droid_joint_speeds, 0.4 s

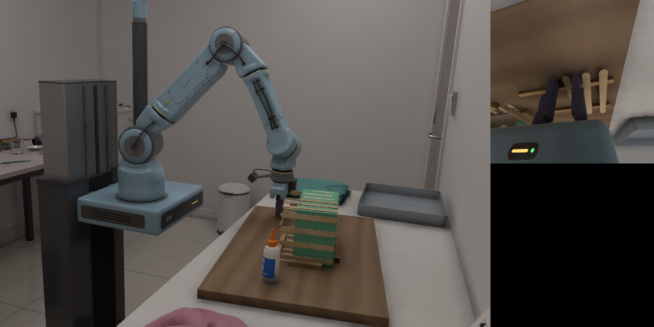R joints -12 37 -12 116 6 33 -26, 514 21 40, 0 0 -100, -11 99 0, 22. Torso joints 535. Base. Camera 823 -1197 451, -32 92 -22, 94 34 4

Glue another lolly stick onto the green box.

[0.00, 0.00, 0.00, 0.00, 0.00, 0.00, 0.00, 1.00, 0.000, 0.000, 0.000, 0.000]
